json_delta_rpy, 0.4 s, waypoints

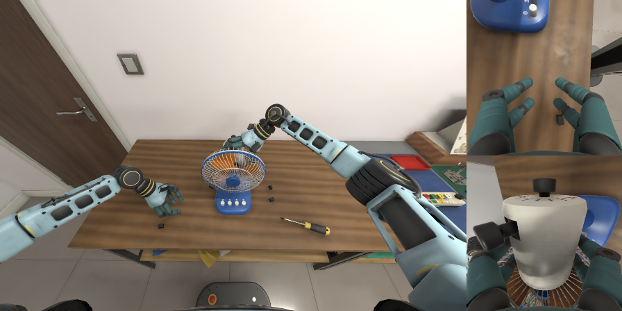R 539 -3 232, -14 65 -75, 0 -76 -65, 81, tips 19 -48 131, 19 49 131, -19 49 132, -19 -48 131. L 408 230 88, -1 -43 -90, -100 -7 4, 33, tips 19 24 131, 19 -25 131, -19 -24 131, -19 23 131. Base. Head 0 47. Camera 133 2 680, 68 0 -73, 0 -100 0

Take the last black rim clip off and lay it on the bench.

{"right": {"position": {"x": 0.4, "y": -0.6, "z": -2.5}, "rotation": {"roll": 0.3, "pitch": -0.1, "yaw": -0.1}, "grip": 0.60, "thumb": {"thumb_x": 0.0, "thumb_y": 43.7, "thumb_z": -9.9}, "index": {"index_x": 0.0, "index_y": -65.9, "index_z": -24.0}, "middle": {"middle_x": 0.0, "middle_y": -63.9, "middle_z": -22.0}, "ring": {"ring_x": 0.0, "ring_y": 64.0, "ring_z": -23.0}}, "left": {"position": {"x": 57.8, "y": -92.2, "z": 38.6}, "rotation": {"roll": -26.6, "pitch": -4.1, "yaw": -2.9}, "grip": 0.30, "thumb": {"thumb_x": 0.0, "thumb_y": -0.1, "thumb_z": 0.0}, "index": {"index_x": 0.0, "index_y": -0.5, "index_z": 0.3}, "middle": {"middle_x": 0.0, "middle_y": 0.3, "middle_z": 0.3}, "ring": {"ring_x": 0.0, "ring_y": -0.3, "ring_z": -0.1}}, "base": {"forward": 0.5, "left": 0.5, "turn_left": 0.0}}
